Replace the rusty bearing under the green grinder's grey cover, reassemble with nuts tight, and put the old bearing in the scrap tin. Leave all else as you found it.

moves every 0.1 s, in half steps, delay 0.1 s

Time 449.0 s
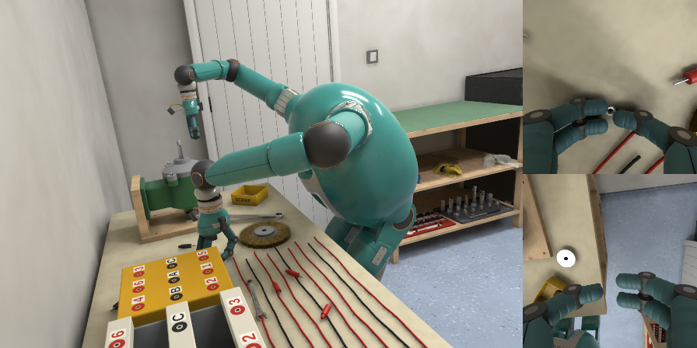C517 R432569604500600500479500598013t500484630i512514631m488514631e469513667 L460624463500600500569500573004t500512629i512490631m488492631e527548433

Lt500498498i500502498m500500499
Lt500497499i500503499
Lm500501499
L500500500
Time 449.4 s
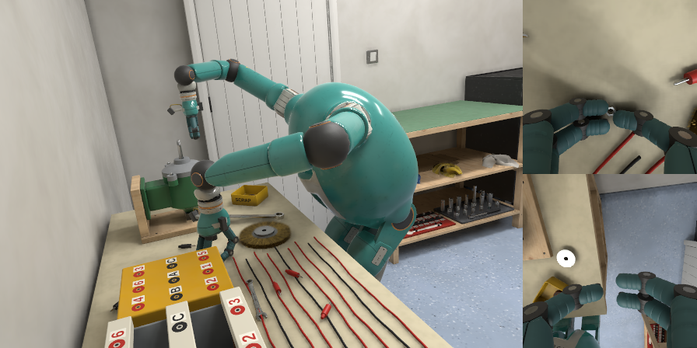C517 R432569604500600500479500598013t500484630i512514631m488514631e469513667 L460624463500600500569500573003t500512629i512490630m488493630e527548433

L500492500m500501500
L500486500
L500480500
L500484500
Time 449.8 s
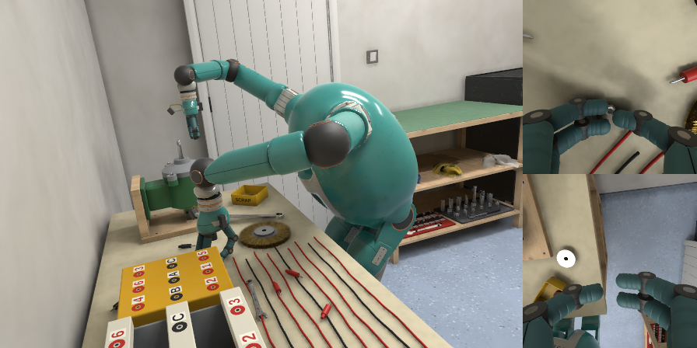C517 R432569604500600500479500598013t500484630i512514631m488514631e469513667 L461621463500600500569500573002t500511629i512490631m488494630e528547433

hold
hold
hold
L499466504500484500500
L498436512500464500500
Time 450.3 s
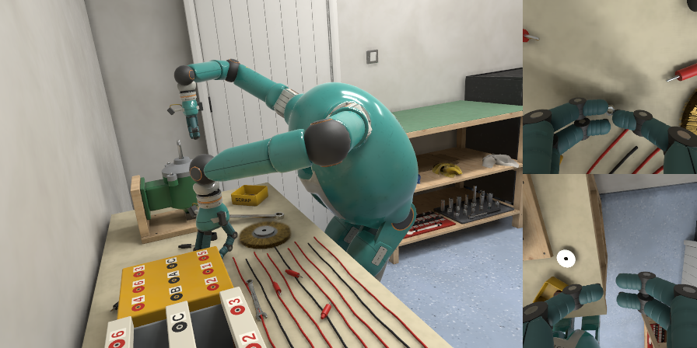C517 R431569604500600500479500598013t500484630i512514631m488514631e469513667 L461620463500600500568500574002t500511629i512490631m488494630e528546433

L495436525500444500500
L494452540500430500500
Re500500500 L490458547500424500500e475482513
L488462547500422500500e472480515
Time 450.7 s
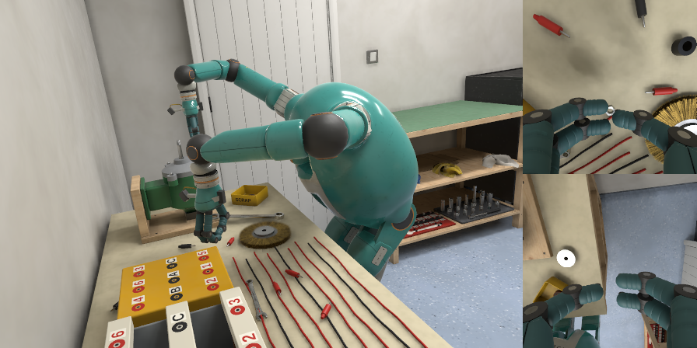C517 R432569604500600500479500598013t500484630i512514631m488514631e469513667 L459608468500600500536500593002t500511629i512490631m488494630e526543434

L488462549500422500500
L490462547500422500500
L490462547502422500500
L490462547502422500500
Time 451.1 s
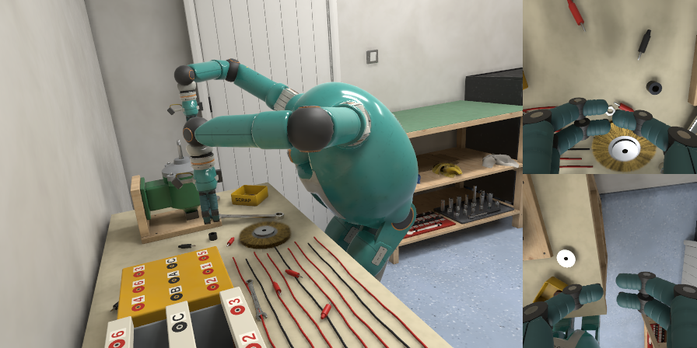C517 R431569604500600500479500598013t500484630i512514631m488514631e469513667 L457598479500600500472500596002t500511629i512490631m488494630e518539438

L488460547500422500500
L490462549500422498500e466478526
L490462549500420500500e470476525
L490460547500420500500e472472527
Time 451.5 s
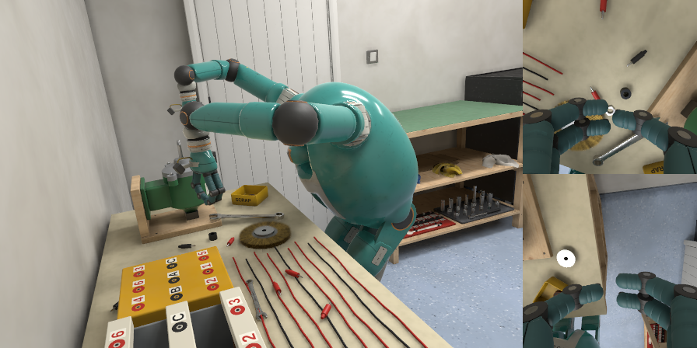C517 R431569604500600500479500598013t500484630i512514631m488514631e469513667 L454590490500600500423500564002t500511629i512490631m488494630e511535443

L488460547500422500500
L488462547502422500500
L488462547502422500500
L490462547500422500500
